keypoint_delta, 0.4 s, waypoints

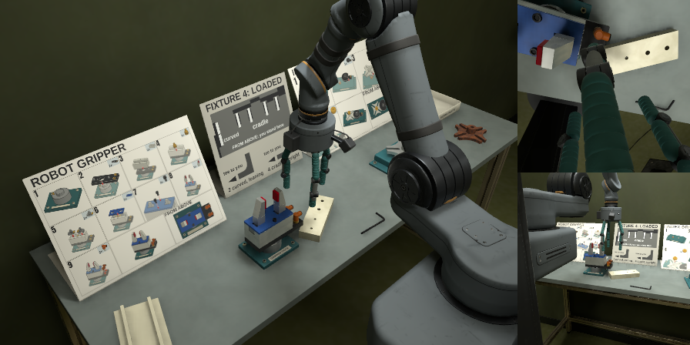R 110 721 910, -1 100 1, -17 -1 99, 87. Base. Camera 884, -1 59 80, 100 1 0

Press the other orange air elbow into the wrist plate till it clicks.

R520471483508500471498500528
